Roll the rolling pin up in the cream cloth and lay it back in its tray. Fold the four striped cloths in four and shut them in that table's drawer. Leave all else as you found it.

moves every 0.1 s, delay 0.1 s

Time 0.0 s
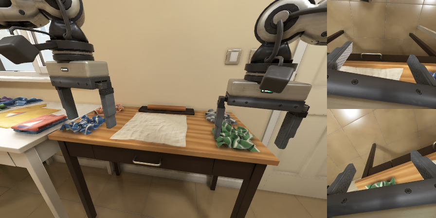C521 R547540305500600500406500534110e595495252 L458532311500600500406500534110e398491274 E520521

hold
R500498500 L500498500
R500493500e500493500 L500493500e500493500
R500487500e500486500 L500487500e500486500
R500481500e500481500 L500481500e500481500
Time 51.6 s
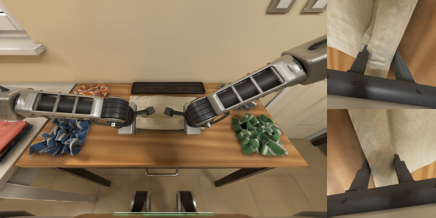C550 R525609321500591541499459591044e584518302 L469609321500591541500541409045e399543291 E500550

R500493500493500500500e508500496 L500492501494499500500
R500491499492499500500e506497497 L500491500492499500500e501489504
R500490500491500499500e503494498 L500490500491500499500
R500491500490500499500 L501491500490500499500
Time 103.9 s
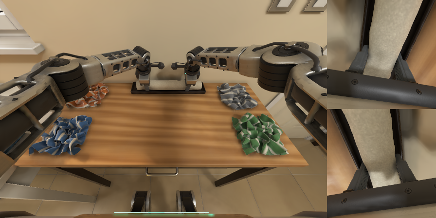C550 R533608386500595532499468595057e565533308 L477607386500595532500532405050e442541307 E500550

R500499500500500500507 L500499501500500500507
R500499501
R500499501 L501498501
hold
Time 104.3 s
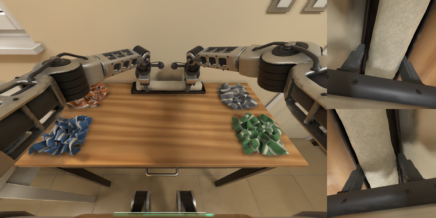C550 R533608386500595532499468595064e565533308 L477607386499595532500532405064e442541307 E500550

R500499500 L500499500
R500497500 L500498499
R501495499 L500495498
R500491497 L500491497
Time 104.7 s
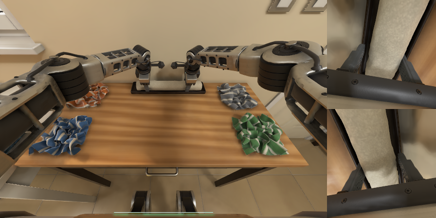C550 R533607386500595532499468595064e565533308 L477606386500595532500532405064e442541307 E500550

R500487496e507486499 L499487496
R500484495 L499484495
R500483494 L500483494
R500482493 L500482494
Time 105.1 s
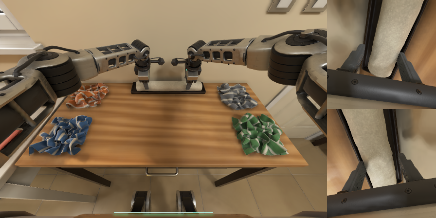C550 R533601384500595532499468595064e568528307 L477600384499595532500532405064e438538307 E500550

R501481494 L500481494
R500483494 L500483494
R500485495 L500485495
R500488496 L500488496
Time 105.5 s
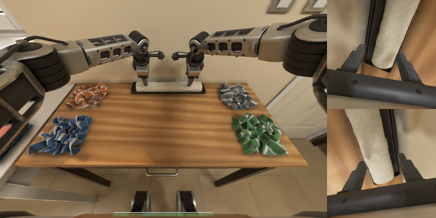C550 R533593381500595532499468595064e572522306 L477593382500595532500532405064e434533307 E500550

R500491497 L501491496
R500495498 L500495498
hold
hold
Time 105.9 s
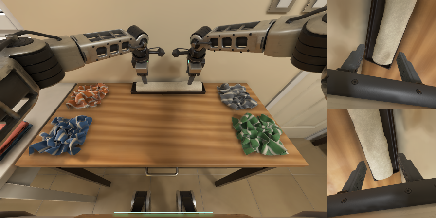C550 R533590380500595532499468595064e573519305 L477589381499595532500532405064e432531307 E500550

hold
B500500499
B500500489
B500500472
R502500500 L502500500 B500500456
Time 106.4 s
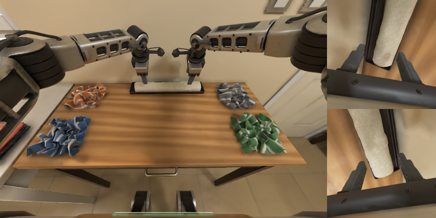C550 R533590380501595532499468595064e573519306 L477589381500595532500532405064e431531306 E500550

L503500500 B500500448
B500500450
B500500461
B500500479
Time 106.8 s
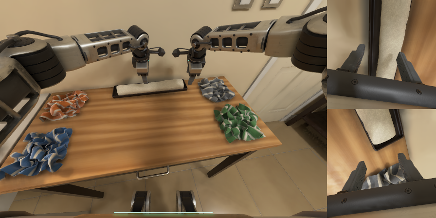C550 R534590380500595532499468595064e572519307 L478589381499595532500532405064e431531306 E500550

L498500500
R498500500 B500500500
B500500498
B500500495
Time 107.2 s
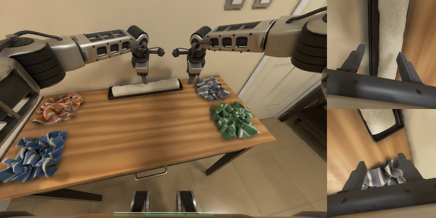C550 R533590380500595532499468595064e574519305 L477589381499595532500532405064e432531307 E500550

L500500500 B500500493
B500500491
B500500490
B500500489
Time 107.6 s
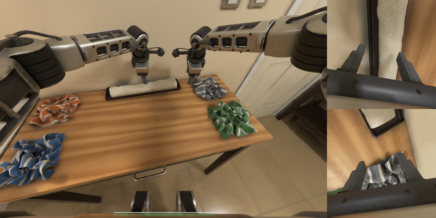C550 R533590380500595532499468595064e573519306 L477589381500595532500532405064e432531307 E500550

B500500488
B500500487
B500500486
B500500484
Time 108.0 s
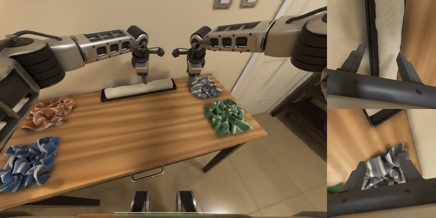C550 R533590380500595532499468595064e573519305 L477589381499595532500532405064e432531307 E500550

B500500484
B500500484
B500500483
B500500482
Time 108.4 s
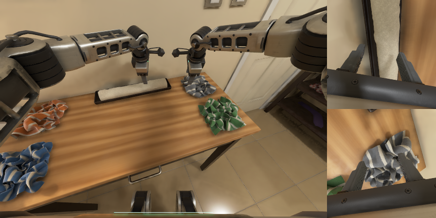C550 R533590380500595532499468595064e573519305 L477589381499595532500532405064e432531307 E500550

B500500483
B500500483
B500500483
B500500484
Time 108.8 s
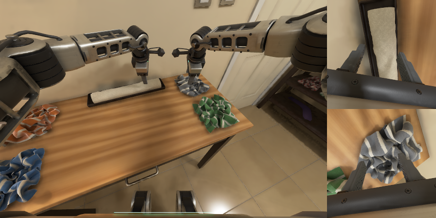C550 R533590380500595532499468595064e573519306 L477589381499595532500532405064e431531307 E500550

B500500485
B500500485
B500500486
B500500487
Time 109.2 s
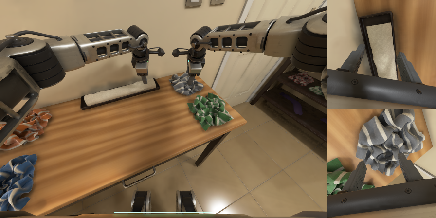C550 R533590380500595532499468595064e573519306 L477589381499595532500532405064e431531307 E500550

B500500488
B500500489
B500500491
B500500492
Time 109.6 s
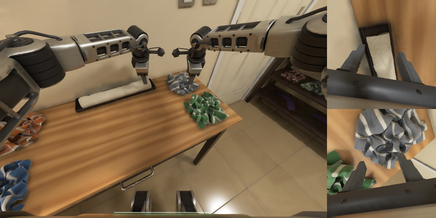C550 R533590380500595532499468595064e573519305 L477589381499595532500532405064e432531307 E500550

B500500494
B500500495
hold
B500500499
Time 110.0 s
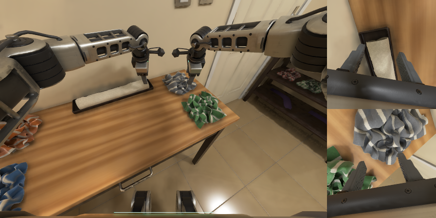C550 R533590380500595532499468595064e573519305 L477589381499595532500532405064e432531307 E500550

hold
B500500499
B500500498
B500500497
B500500496
